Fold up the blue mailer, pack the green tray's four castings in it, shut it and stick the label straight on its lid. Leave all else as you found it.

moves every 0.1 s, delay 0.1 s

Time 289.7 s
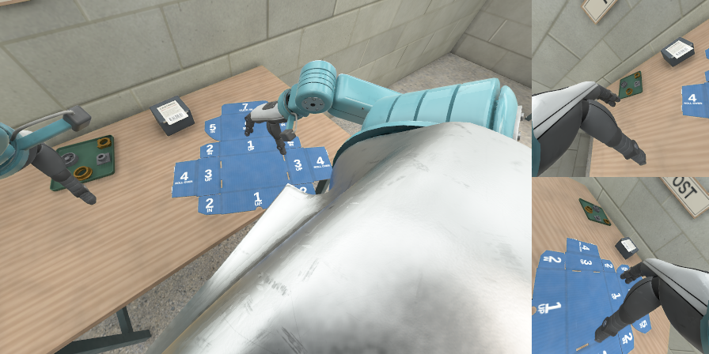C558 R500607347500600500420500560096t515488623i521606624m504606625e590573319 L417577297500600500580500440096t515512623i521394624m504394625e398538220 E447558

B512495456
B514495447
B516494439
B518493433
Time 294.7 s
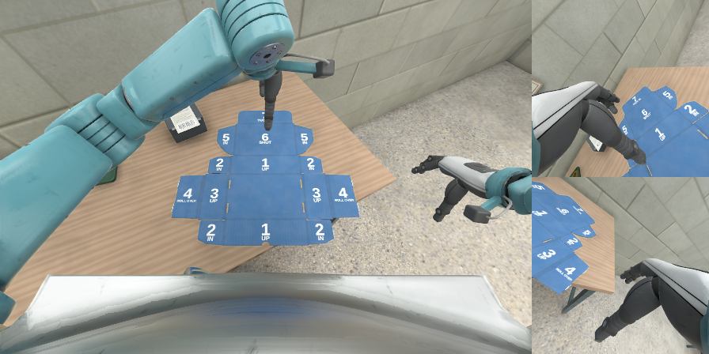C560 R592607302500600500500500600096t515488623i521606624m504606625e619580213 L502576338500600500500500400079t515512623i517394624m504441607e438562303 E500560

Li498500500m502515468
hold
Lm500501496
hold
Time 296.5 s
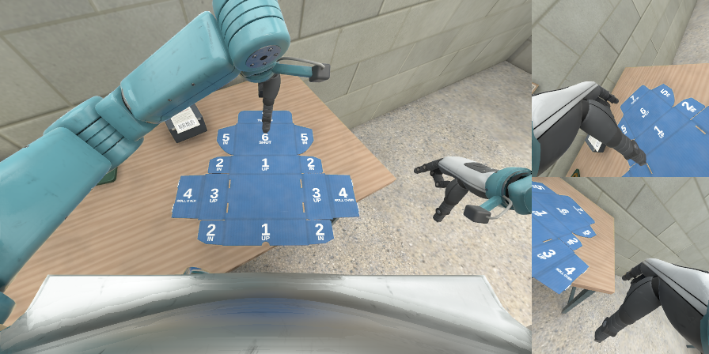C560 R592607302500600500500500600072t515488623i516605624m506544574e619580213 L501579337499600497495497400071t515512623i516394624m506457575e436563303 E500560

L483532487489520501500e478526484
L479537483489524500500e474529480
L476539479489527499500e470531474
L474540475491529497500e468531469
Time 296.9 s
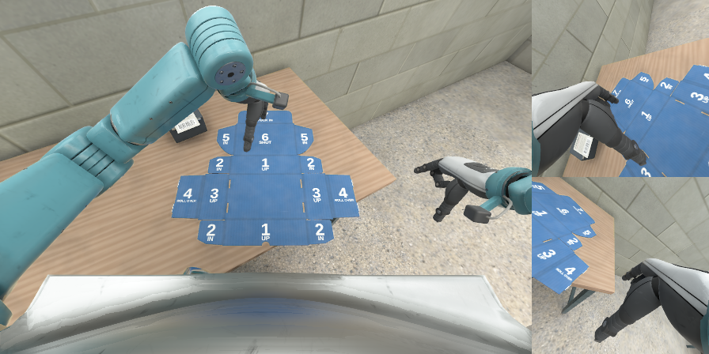C560 R592607301500600500500500600072t515488623i516605624m506544574e619580213 L494592331495598483468482407071t515512623i516394624m506457575e427574296 E500560

L472539472493530494500e466529464
L470538470495530493500e465526459
L469534468498530492500e465521456
L470531467500529491500e465515454
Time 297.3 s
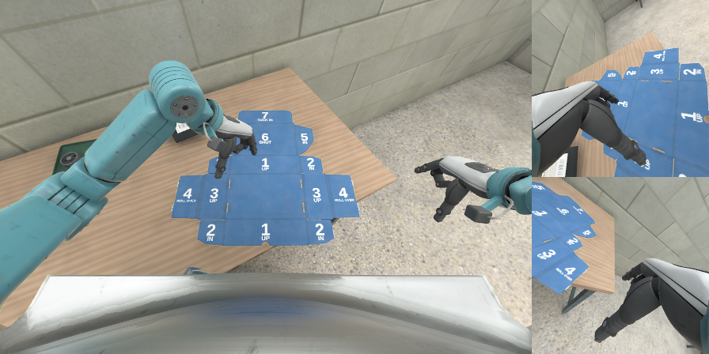C560 R592606301500600500500500600072t515488623i516605624m506544574e619580213 L481610318492597475427478436071t515512623i516394624m506457575e409588276 E500560

L471527467503528490500e467510454
L472522468506526490500e469505455
L474518470507523491500e471500458
L478514473508520492500e474495463
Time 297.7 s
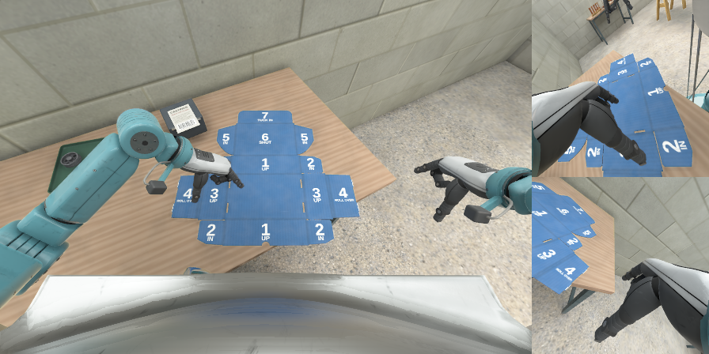C560 R592607301500600500500500600072t515488623i516605624m506544574e619580213 L470620306497598482407490465071t515512623i516394624m506457575e399591261 E500560

L481510476509518493500e477492467
L484506479508515494500e481491472
L487504483507512495500
L491503488506510496500
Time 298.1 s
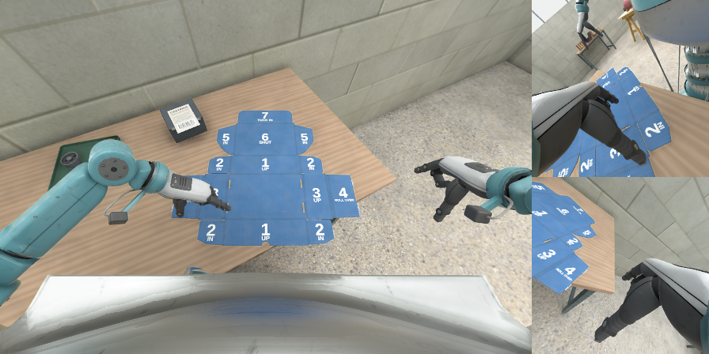C560 R592607301500600500500500600072t515488623i516605624m506544574e619580213 L462624295505600494401504490071t515512623i516394624m506457575e389588247 E500560

L494502492505507497500
L496501496
L498500497
L500500499500501500500
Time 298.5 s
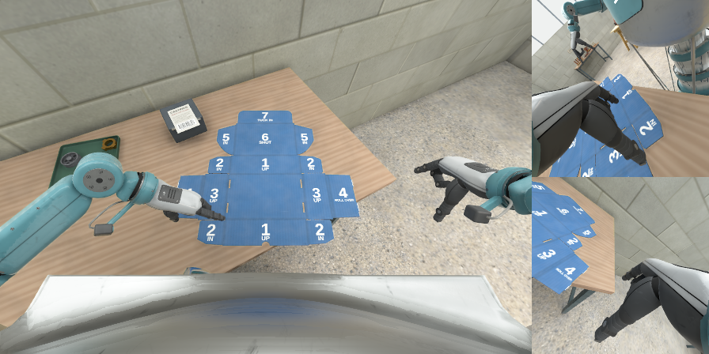C560 R592607302500600500500500600072t515488623i516605624m506544574e619580213 L459625292509600500400509500071t515512623i516394624m506457575e385585241 E500560

hold
hold
R492504502500496500500t500502501i500498501 L500510501t500497501i500502501
R483508503500491500500t500508501i500492501 L500521501t500492501i500508501
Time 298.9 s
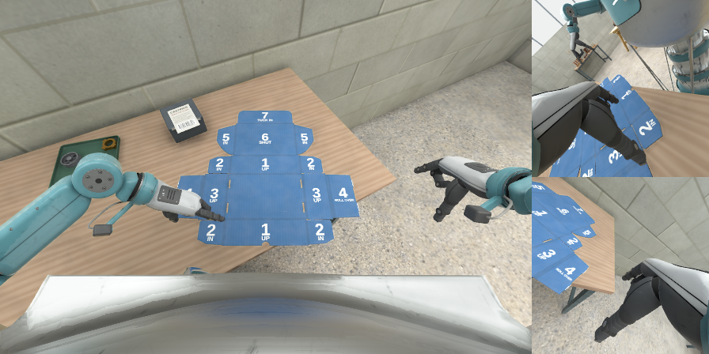C560 R592607301500600500500500600072t515488623i516605624m506544574e619580213 L459625292509600500400509501071t515512623i516394624m506457575e385585242 E500560

R475511505500486500500t500512501i500489501 L500531500t500489501i500511501
R469513506500483500500t500513501i500488500 L500535500500499500500t500489500i500512500
R465515507500481500500i499487491 L501529500t500490498i500513492
R464516507500480501500t500505499i500487485 L500520500t500489492i500514485
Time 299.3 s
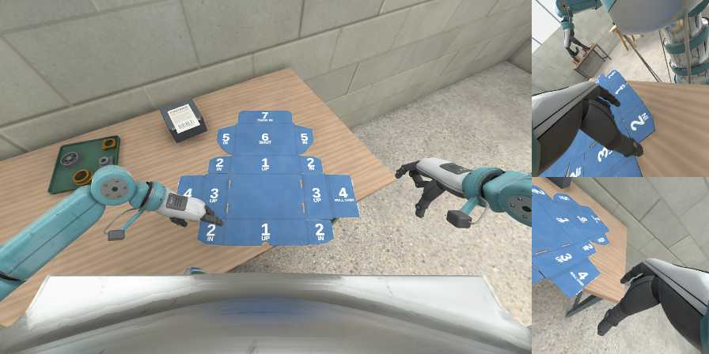C560 R583611303500600500482500598055t515499626i516594625m506544574e621580217 L459637292509600500400509501054t515501624i516406625m506457575e387588240 E500560

R464516507500480501500t500501497i501489484 L500511500t500487483i500511484
R464516507500481501500t500505493i500497492 Lt500490485i499503492
R464516507500481500500t500510486i500498496 L500501500t499497492i500502496
R463516507500480500500t500511484 Lt499500500i500500499
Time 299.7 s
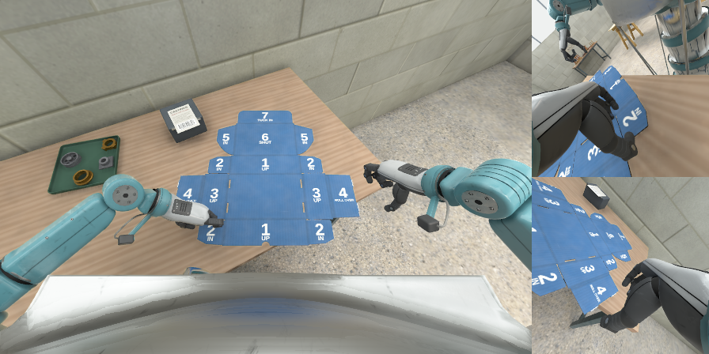C560 R566619307500600500452500587039t516507621i516579609m506544574e620583230 L459642292509600500400509501030t516485609i516421609m506457575e389590239 E500560

R463515507500480501500t501508495i501496499 Lt500497501i501505498m500500498
R464515507500480501500t500505504i501492498m500500497 Lt500499499i500501500m500500499
R464516506500480501500t500499498i500501500m500499500 Lt501495498i501503499m500500498
R464516507500481501500t499500497i500499500m500499500 Lt500502500i500499500m500500501
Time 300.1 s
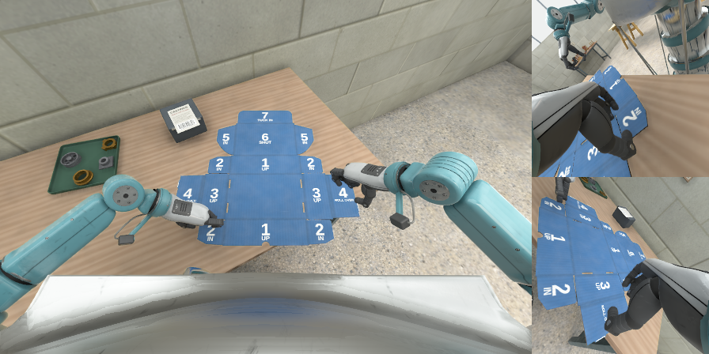C560 R550625310500600500428500569026t516517614i517573607m506544573e613589242 L459642292509600500400509501028t515484609i516424608m506457574e389590239 E500560

R464516507500481501500t500499494i499504501m500500501 Lt501500498i500498500
R464516507500480500500t500500496e475514525
R464516507500480500500
R463515507500481500500i500501500
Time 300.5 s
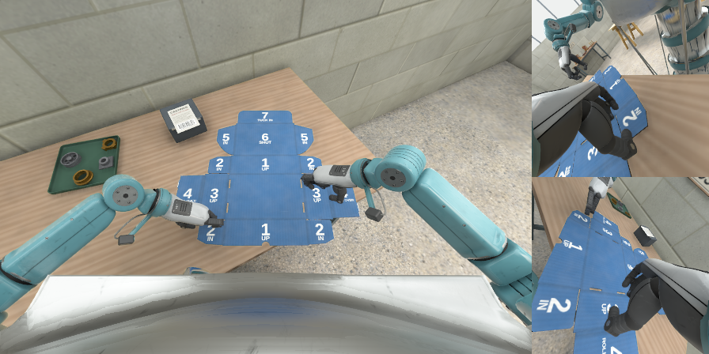C560 R537632312500600500413500549028t516517608i516576607m506543574e606594250 L459642292509600500400509501028t516483607i516423607m506457574e389590239 E500560

R464515507501481500500
R465515506500481501500
R467515506500482501500
R469513506500483500500
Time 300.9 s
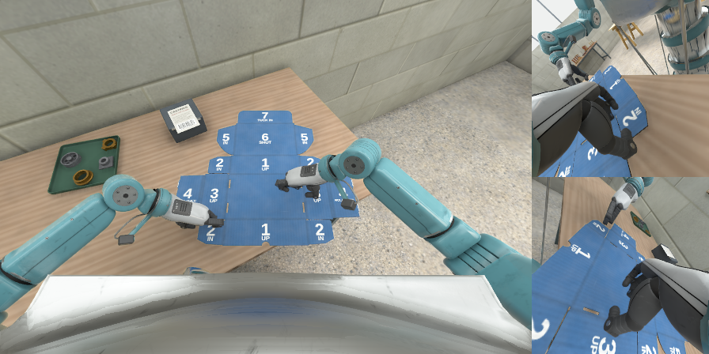C560 R521638315500600500403500523029t516517607i516577608m506543574e594597261 L459642292509600500400509501028t517483606i516423607m506457574e389590239 E500560

R476510505500487500500
R483507503500491500500
R491504502501495500500
R496502501
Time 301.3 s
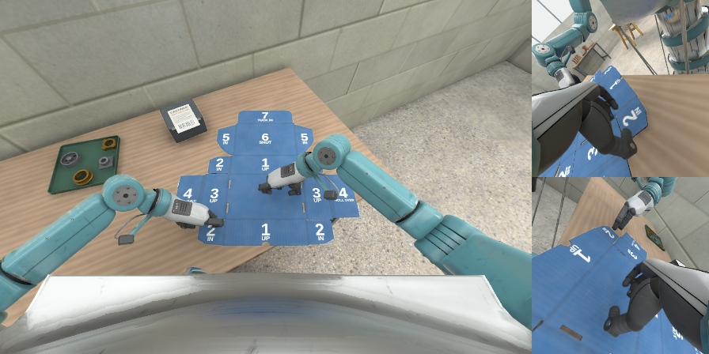C560 R511643317500600499400500503029t516517607i516577608m506543574e585597269 L459642292509600500400509501028t517483606i516423607m506457574e389590239 E500560

hold
hold
hold
R497506502499499500500 L498507501500499500500
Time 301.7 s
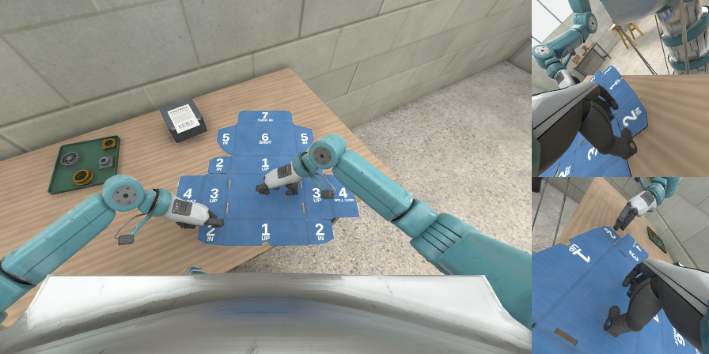C560 R510643317500600500400500501029t516517607i516577608m506543574e584597270 L459642292509600500400509501028t517483606i516423607m506457574e389590239 E500560

R495513504499497501500 L497512502500498500500
R496514503 L497509501
R499512501 L499503500
R500510500
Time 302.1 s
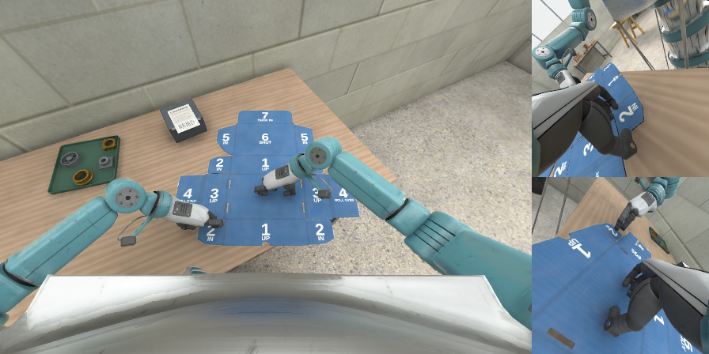C560 R508648318499600499400499499029t516517607i516577608m506543574e581598270 L458646292509600500400509499028t517483606i516423607m506457574e389590238 E500560

R500509500
hold
R500508499500500499500
hold
